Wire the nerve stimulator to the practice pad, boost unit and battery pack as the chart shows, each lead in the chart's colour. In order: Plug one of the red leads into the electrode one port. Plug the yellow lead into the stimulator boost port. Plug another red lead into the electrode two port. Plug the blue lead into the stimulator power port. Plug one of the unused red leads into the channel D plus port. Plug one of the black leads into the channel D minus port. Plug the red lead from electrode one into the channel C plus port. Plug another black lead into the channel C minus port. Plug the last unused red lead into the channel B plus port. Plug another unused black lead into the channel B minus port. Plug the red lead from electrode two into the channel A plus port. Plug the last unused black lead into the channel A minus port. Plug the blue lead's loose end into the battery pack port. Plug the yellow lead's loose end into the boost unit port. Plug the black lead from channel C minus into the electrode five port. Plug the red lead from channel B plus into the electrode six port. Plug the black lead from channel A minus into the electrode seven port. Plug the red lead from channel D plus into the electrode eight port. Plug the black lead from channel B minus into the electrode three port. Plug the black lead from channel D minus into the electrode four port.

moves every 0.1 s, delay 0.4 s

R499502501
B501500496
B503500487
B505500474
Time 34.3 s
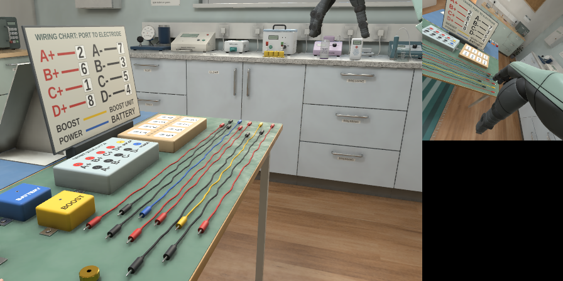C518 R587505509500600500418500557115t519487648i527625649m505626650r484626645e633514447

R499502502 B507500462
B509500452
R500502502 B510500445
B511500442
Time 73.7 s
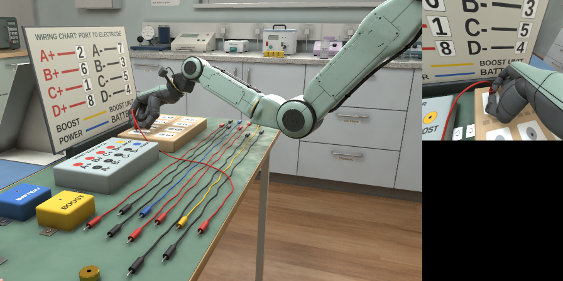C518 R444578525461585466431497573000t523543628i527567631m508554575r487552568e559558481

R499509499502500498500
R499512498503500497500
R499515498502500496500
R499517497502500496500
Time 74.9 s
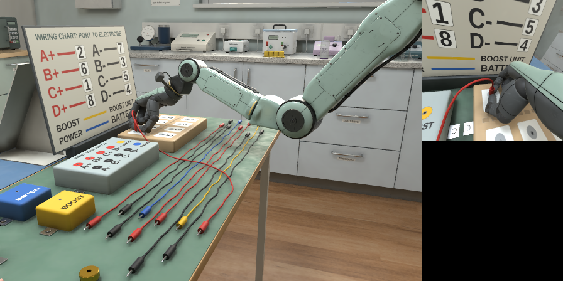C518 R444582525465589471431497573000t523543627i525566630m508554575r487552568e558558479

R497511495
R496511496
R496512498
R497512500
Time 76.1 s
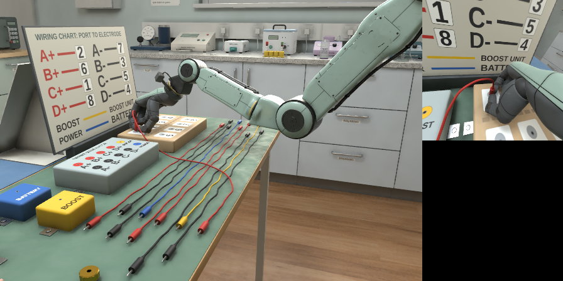C518 R444582525466589471431497573000t523543627i525566630m508554575r487552568e558558479

R500502499t500501500i500499500
R500501499t500499500i500501500
R500500499
R500494499t500499500i500501500
R499488499t500499500
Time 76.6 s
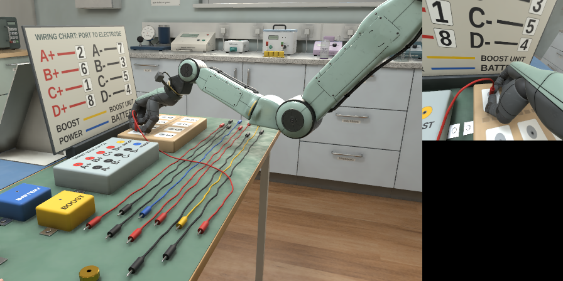C518 R444581525466590471431497572000t523543628i525566630m508554575r487552568e558558480

R498490497t500496499i500503499
R497497496t501495500i500504499
Rt500497500
R499501499t500500501m500500501
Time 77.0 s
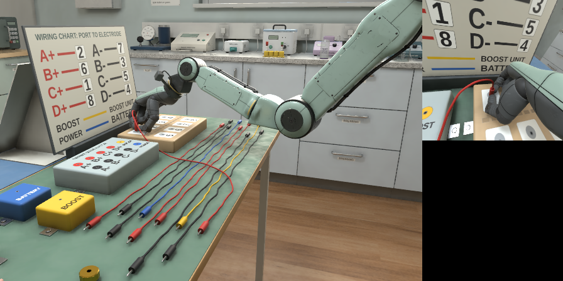C518 R444580525466590471431497572001t523541628i525569631m508554575r487552568e557557480

Ri499502501m500499506r500498505
Rt499501501m500499507r500499506
Rm500500507r500499506
Ri500501500m500500507r500499506
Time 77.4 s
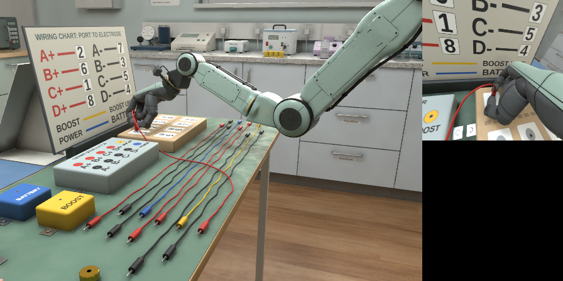C518 R443577524466590471431497572007t523537628i525573630m508554576r487552568e556557480

Rt499501500i500498500m500499507r500497506
Rt500505500i501495500
R500502500r500499502
Ri500495500
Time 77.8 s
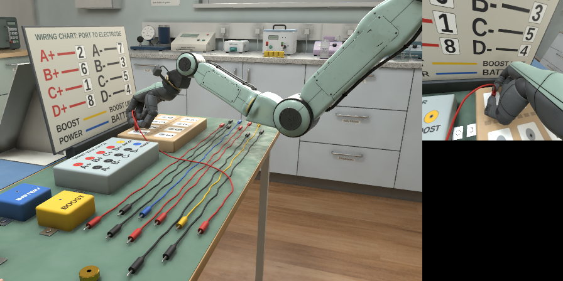C518 R443577524466590471431497572006t522538628i524574631m508553585r487550575e556557480

Rt500498500i500499500
Rt500504497i501494497m500500498r500500499
Rt501511494i502489493m500500496r500500496
Rt502516492i503485491
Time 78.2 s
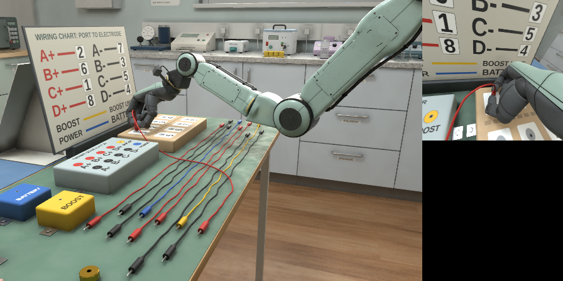C518 R443578524466590471431497572000t522542629i525570631m508552589r487548579e556557480

Rm500500496r500500496
Rt502516492i503484491m500500496r500500497
Rm500500496r500500497
Rm500500496r500501497
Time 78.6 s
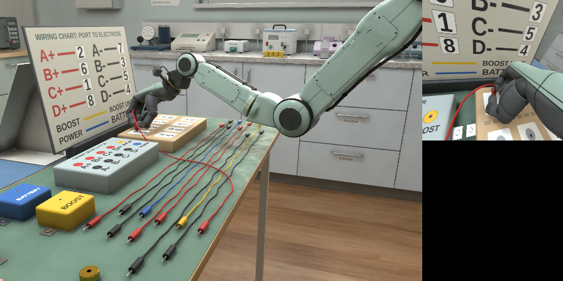C518 R443578524466590471431497572000t522542627i524569630m508552586r487548576e556557480

R500502500m500500496r500501497
R500503500
R500505500m500501497r500501497
hold
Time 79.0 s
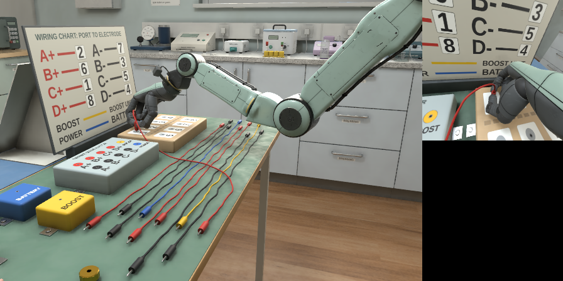C518 R443578524466590471431497572000t522543627i528568631m508552581r487549572e556557480

R499506499
Rt504515493m500501499r500502499
R500506500
R500506500
